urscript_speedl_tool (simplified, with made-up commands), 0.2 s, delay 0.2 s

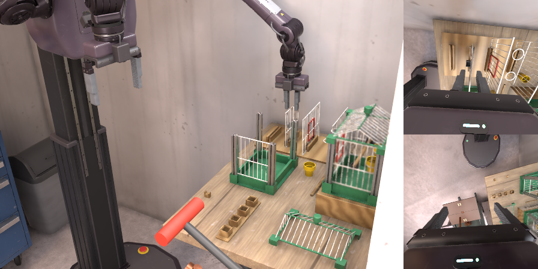R -208 384 958, 0 100 0, 67 0 74, 110. L 301 710 1546, 4 100 -2, 84 -5 -53, 26. Base. Camera 863, -2 47 88, 100 4 0

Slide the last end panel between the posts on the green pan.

right: speedl(in_tool([0.000, 0.000, 0.000, 0.00, 0.00, 0.00]), a=5)
right: rq_move(0)
left: speedl(in_tool([0.001, 0.002, 0.044, 0.03, 0.00, 0.00]), a=5)
left: rq_move(255)
set_base([0.000, 0.000, 0.00])
